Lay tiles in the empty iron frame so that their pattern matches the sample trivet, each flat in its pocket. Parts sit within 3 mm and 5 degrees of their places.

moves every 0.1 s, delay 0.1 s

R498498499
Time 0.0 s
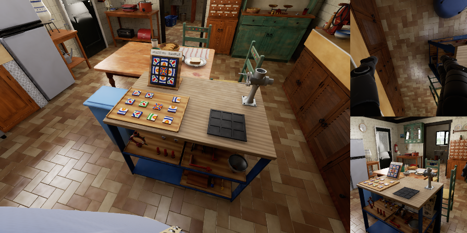C545 R713572292500600499411501546152t500408677i515590678m485590678e660465196

B502503502
B507512507
B513524513
B519535520
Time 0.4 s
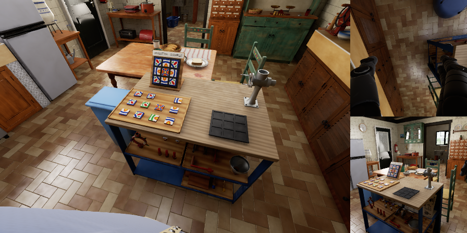C545 R712572293500600500411500546152t500408677i515590678m485590678e659465195

B524544525
B528550529
B530554532
R500499497 B531556533
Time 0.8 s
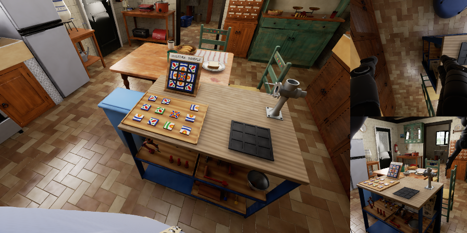C545 R712572293500600499411501546152t500408677i515590678m485590678e661465191

B530554531
B527549528
B522541524
B517532519
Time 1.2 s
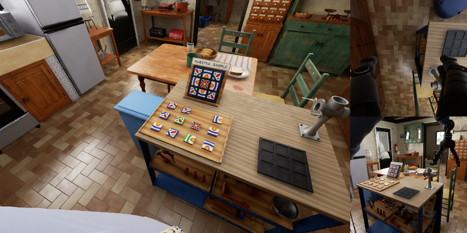C545 R713572292500600499411501546152t500408677i515590678m485590678e660465194

B511520512
hold
hold
hold
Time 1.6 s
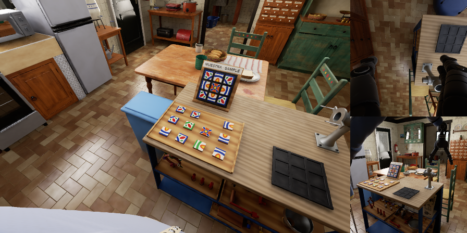C545 R714572291500600499411501546152t500408677i515590678m485590678e660465194

hold
hold
hold
hold
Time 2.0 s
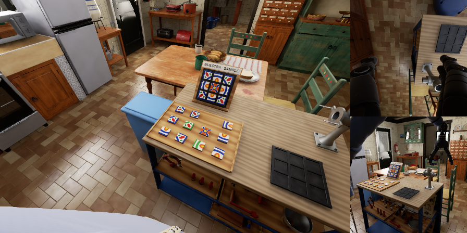C545 R713572292500600499411500546152t500408677i515590678m485590678e659465196

hold
hold
R498498500
hold
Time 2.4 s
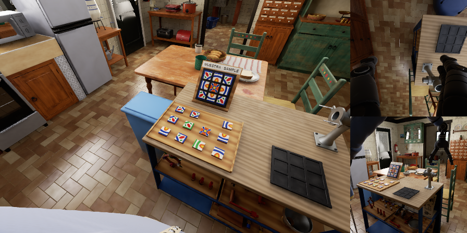C545 R713572292500600499411500546152t500408677i515590678m485590678e660465196

hold
hold
hold
hold
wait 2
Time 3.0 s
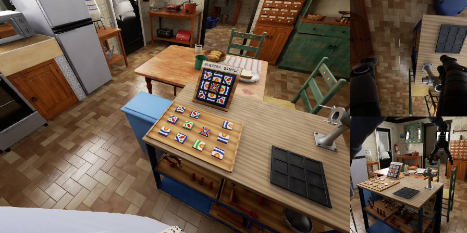C545 R713572292500600499411500546152t500408677i515590678m485590678e660465196

hold
Re507509500
Re512516498
Re514519497
R499499497t500505500i500495500m500495500e511516497
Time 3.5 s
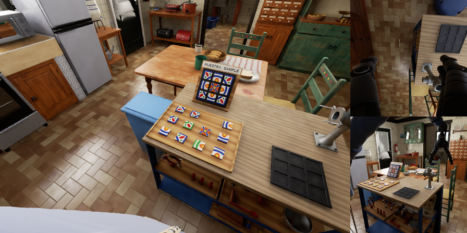C545 R713572292500600499411500546152t500408677i515590678m485590678e662468195

R497496491500501498500t500512500i500488500m500488500e501503493
R495494482499502496500t500511500i500489500m500489500e493493485
R493492468500502493500t500510499i500490499m500490499e491494469
R492494457500503491500t500507499i500490499m500490499e493503454
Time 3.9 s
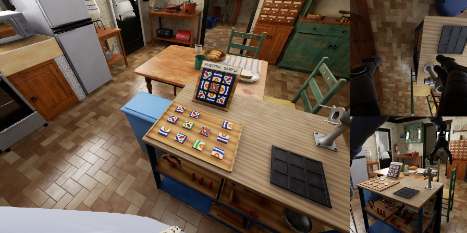C545 R712571287504600499412504547136t500420677i515578679m485578679e662469190

R492497454501504491500t500506500i500489500m500489500e496513449
R492501457501504491500t500506500i500488500m500488500
R492505462501504492500t500507500i500487500m500487500e494513455
R491508466502504493500t500508500i500488500m500488500e489507460
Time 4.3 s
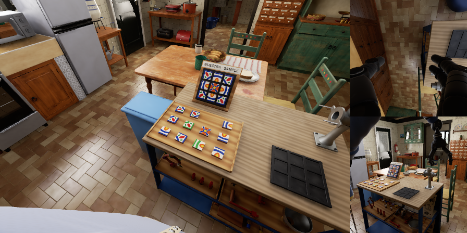C545 R710571269518598501416515552114t500428677i515564678m485564678e659473168

R489510469503504495500t500508500i500488500m500488500e495519459
R488514474504504496500t500508500i500488500m500488500e502532459
R488519479505504496500t500509500i500488495m500488495
R486524486506504497500t500509500
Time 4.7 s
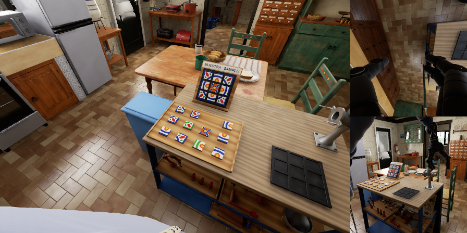C545 R706577256525597506421517558089t500438677i515549678m485549678e656481149

R483527492507503499500t500510500i500495494m500495494
R480530502508502500500t500510499
R477533510509502501500t500512493i500499498m500499498
R473535520510501503500t500502500i500498499m500498499
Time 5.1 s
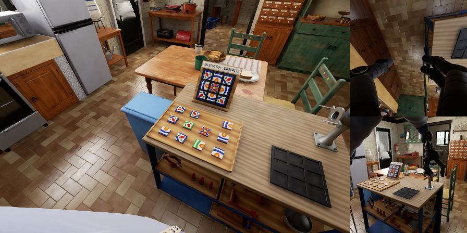C545 R699589255527595515423512563069t500450676i515542671m485542671e657496137

R471535528510500505500t500498501i500500499m500500499
R467533538510499506500t500501499i500499500m500499500
R464531546510498507500t500508497i500498500m500498500
R468524542508498506500t500511496i500495499m500495499
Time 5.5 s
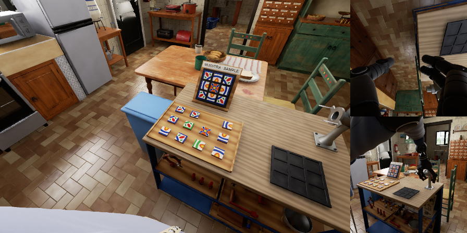C545 R687604269521593529423497564064t500454674i515541671m485541671e664512136

R475515532505498505500t500500498i500501500m500501500
R480508524504498504500t500498497
R481507522504498504500
R481508523503498504500
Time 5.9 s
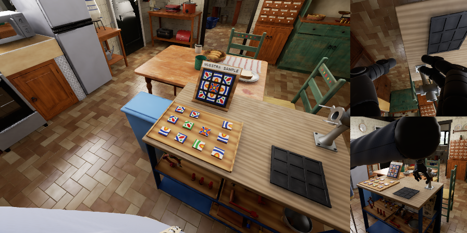C545 R677611282513592536422487561060t500458670i515540670m485540670e673529143

R482508523503498503500
R485506519502499502500
R487503515501499502500e510557523
R488502514501499502500e506538519
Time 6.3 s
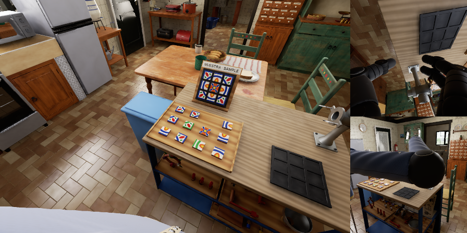C545 R671615290509591540422481559062t500457669i515541670m485541670e679553152

R488500514501499501500e504519514
R487502513500499501500e504511512
R488501513500499502500e504506512
R488502513501499502500e503506510
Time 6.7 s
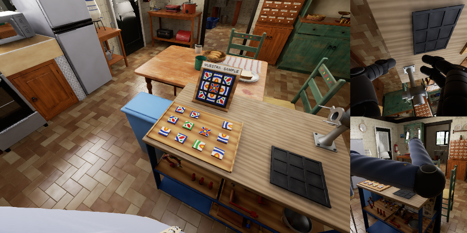C545 R666617296505591541421478557062t500457669i515541670m485541670e682566160

R488501512501498502500e502505507
R488502512501498502500e501505506
R489502512501499502500e501503506
R487503514501499502500e502505509
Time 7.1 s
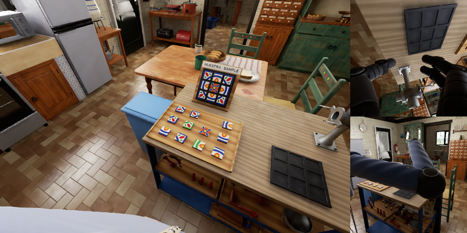C545 R661618301501590543421475555062t500457669i515541670m485541670e683571166

R481502519501498502500e504507516
R476502525501497503500e505509524
R473503528501497504500e505509526
R472504528501497504500e504511527
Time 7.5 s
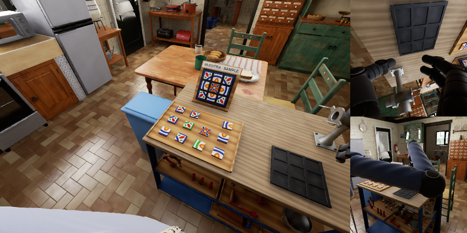C545 R653620310496590544420471553062t500457669i515541670m485541670e685575176

R471504527501497504500e503512528
R466504531501496504500e503510534
R459504537500495505500e503509545
R453504541499494506500e502509552
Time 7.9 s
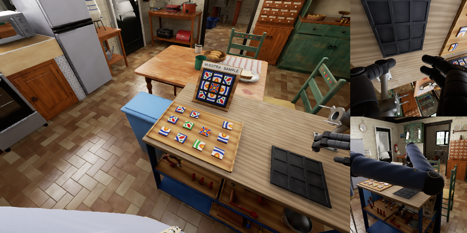C545 R640622324488589544419466548062t500457669i515541670m485541670e687580191

R449505542498494505500e500508558
R443505544498493505500e497504565
R439506545496493505500e494501570
R436507544495492504500e489495576
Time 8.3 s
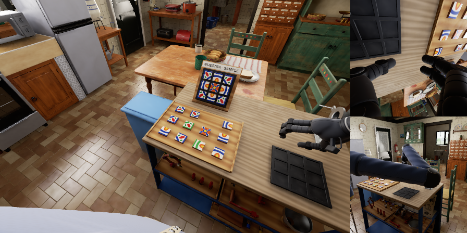C545 R618625342477589539418461542062t500457669i515541670m485541670e687582218

R433510542493492502500e484491580
R436512539492493500500e480485579
R440515536491494498500e476479577
R446517534490495497500e471475575
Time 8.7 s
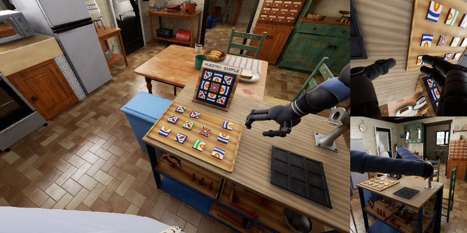C545 R594630357472592528415462537062t500457669i515541670m485541670e681578253

R452519532489496494500e466466574
R461521531490498491500e462455571
R474520530491500489500e461452562
R486517529492501488500
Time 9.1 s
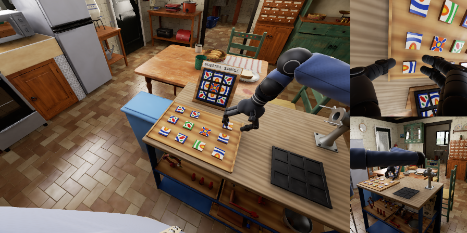C545 R573641373480598509410478538062t500457669i515541670m485541670e666563285

R496511525494501488500
R502507519497501490500e472459529
R504502514499501493500e479457519
R503498508500501495500e488476510
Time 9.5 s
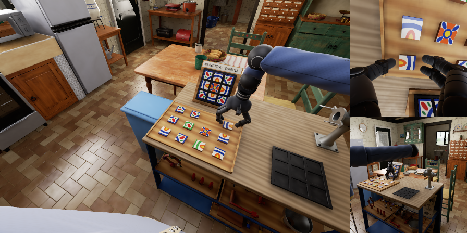C545 R573646382495600501409495540062t500457669i515541670m485541670e651548304

R500499503500501498500e494495505
hold
hold
hold
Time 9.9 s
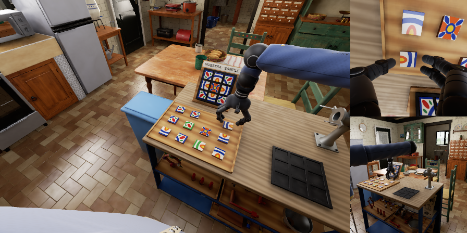C545 R574646384498600501409498541062t500457669i515541670m485541670e648541307

hold
hold
R498498499
R497498499
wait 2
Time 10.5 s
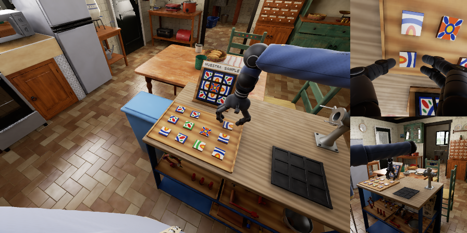C545 R573646384498600501409497541062t500457669i515541670m485541670e648541307

hold
R501512502e497494502
R503524504e494488504
R502522504e494489504
R501514501e498493501
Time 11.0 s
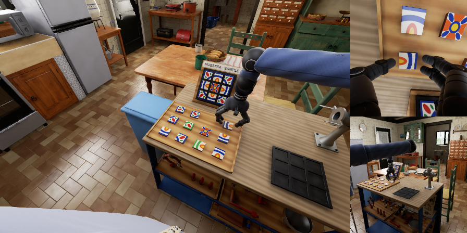C545 R574651385498600501409498541062t500457669i515541670m485541670e646538309

R500509499e498495501
R499506499e497496502
Re499500501
hold
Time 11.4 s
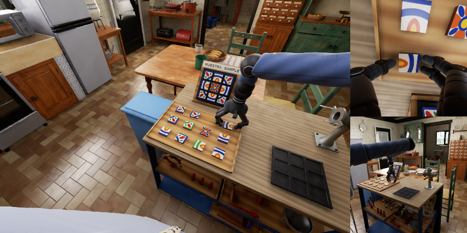C545 R575655385498600501409498541061t500458668i515541670m485541670e644534310

Rt500499502
Rt500498502
hold
R499502500t500498502
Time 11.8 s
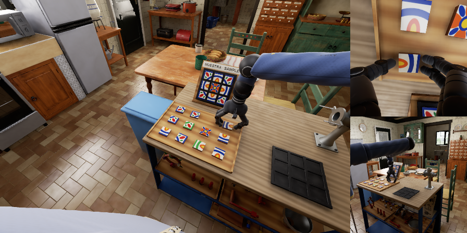C545 R575655386499600500409499541061t500458668i515541670m485541670e644533311

R499500499t500501499i500496494m500496494
R499503499t500509492i500489489m500489489
R499506500t500508495i500500501m500500501
R498505500t500504498i500501502m500501502
